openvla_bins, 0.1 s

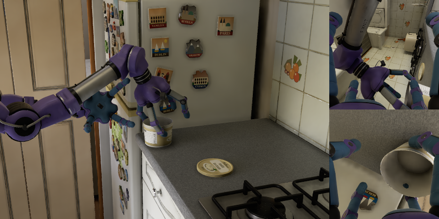R 13 32 1436, 45 75 49, -86 21 47, 129, tips 0 -72 179, 77 -3 179, -3 77 179, -73 0 179. L -199 -16 1386, 36 -4 -93, -58 77 -26, 195, tips 0 110 179, 110 0 179, 0 -110 179, -110 0 179. Camera 1545, 0 -95 -32

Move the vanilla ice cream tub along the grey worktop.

128 128 128 128 128 128 151 128 122 128 133 129 128 129 132 129 123 128 128 128 128 128 128 128 128 255 128 128 128 128 128 128 128 128 128 128 128 128
